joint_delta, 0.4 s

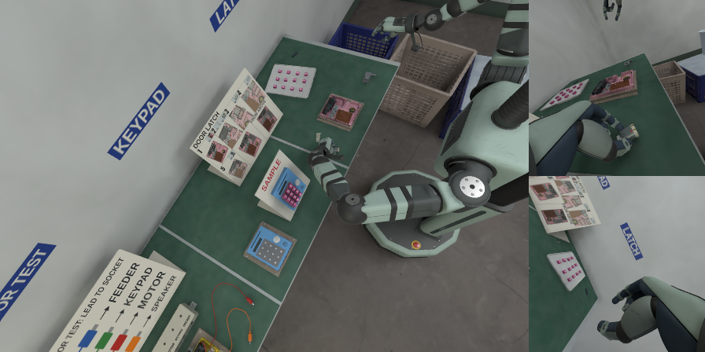R joints 170 22 -30 132 -27 25 -56, 495 -350 233, 49 -15 -86, 86 21 46, 20, tips 12 16 104, 13 62 106, 5 36 62, -9 34 55. L joints 95 41 61 90 21 -30 -80, 484 87 21, -33 -28 -90, -50 86 -9, 6, tips 13 -26 104, 13 -53 105, 5 -36 57, -8 -34 51. Torso joints 659. Base. Camera 321 608 1093, 33 -24 -91, -86 -48 -19

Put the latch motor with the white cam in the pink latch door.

R500500500500500500500499t500500500i500500500m500500500r500500500 L536511505523518492521494t501490497i502510497m500500497r500500498 B500500500
